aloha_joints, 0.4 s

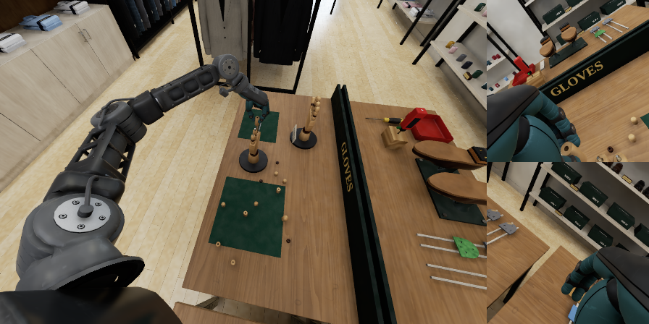R joints 36 106 -28 131 -110 78 -103, 422 -458 1123, 0 1 -100, 76 -65 0, 56, tips 15 11 124, 24 82 125, 6 82 125, -10 41 66. L joints 45 70 -36 82 100 -68 -40, 572 458 1024, 2 -5 -100, -75 66 -5, 9, tips 15 -35 124, 24 -58 125, 6 -59 125, -10 -43 56. Torso joints 369. Base. Head 53 56. Camera 203 57 1521, 34 45 -83, 80 -60 0
[0.789, 1.214, -0.627, 1.437, 1.741, -1.188, -0.697, 0.09, 0.015, -0.035, 0.124, 0.024, -0.058, 0.125, 0.006, -0.059, 0.125, -0.010, -0.043, 0.056, 0.634, 1.845, -0.490, 2.279, -1.918, 1.365, -1.798, 0.58, 0.015, 0.011, 0.124, 0.024, 0.082, 0.125, 0.006, 0.082, 0.125, -0.010, 0.041, 0.066, 0.369, 0.000, 0.000, 0.000, 0.926, 0.979]

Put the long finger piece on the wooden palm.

[0.745, 1.204, -0.630, 1.422, 1.748, -1.149, -0.725, 0.00, 0.017, -0.047, 0.120, 0.022, -0.052, 0.124, 0.006, -0.054, 0.123, -0.011, -0.043, 0.056, 0.635, 1.845, -0.490, 2.278, -1.918, 1.365, -1.799, 0.58, 0.015, 0.011, 0.124, 0.024, 0.082, 0.126, 0.006, 0.082, 0.125, -0.010, 0.041, 0.066, 0.369, 0.000, 0.000, 0.000, 0.926, 0.979]
